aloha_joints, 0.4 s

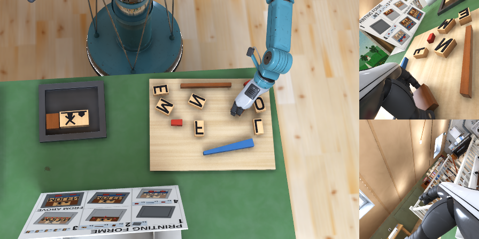R joints 68 3 -33 118 -1 -86 121, 550 -9 529, 64 77 1, 77 -64 1, 96, tips 15 -12 123, 21 106 124, 4 106 125. L joints -28 55 37 92 83 -58 -38, 339 571 30, 1 0 -100, -98 22 -1, 32, tips 15 -14 124, 15 -79 126, 6 -44 74. Torso joints 351. Base. Camera 906 518 1492, -29 -7 -96, -42 91 6
[-0.497, 0.953, 0.646, 1.607, 1.447, -1.006, -0.660, 0.34, 0.015, -0.014, 0.124, 0.015, -0.079, 0.126, 0.006, -0.044, 0.074, 1.194, 0.056, -0.582, 2.056, -0.013, -1.493, 2.107, 1.00, 0.015, -0.012, 0.123, 0.021, 0.106, 0.124, 0.004, 0.106, 0.125, 0.351, 0.000, 0.000, 0.000]

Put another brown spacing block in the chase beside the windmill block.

[-0.507, 0.958, 0.667, 1.621, 1.449, -1.019, -0.647, 0.14, 0.016, -0.029, 0.122, 0.016, -0.063, 0.123, 0.006, -0.044, 0.070, 1.194, 0.056, -0.581, 2.056, -0.013, -1.493, 2.107, 1.00, 0.015, -0.012, 0.123, 0.021, 0.106, 0.124, 0.004, 0.106, 0.125, 0.351, 0.000, 0.000, 0.000]
